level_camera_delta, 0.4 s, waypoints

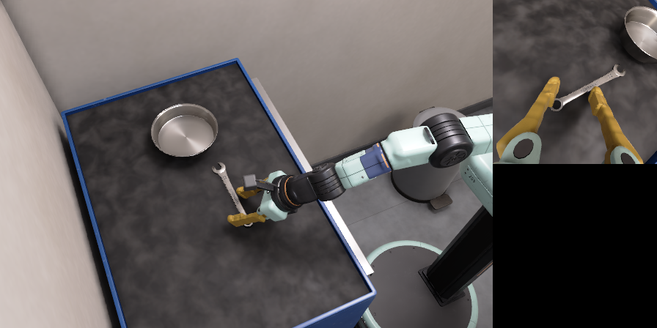R -12 872 469, -67 72 18, 26 0 97, 51. Camera 899, 0 84 55, 100 0 0

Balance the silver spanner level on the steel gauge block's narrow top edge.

R500512500501500500496
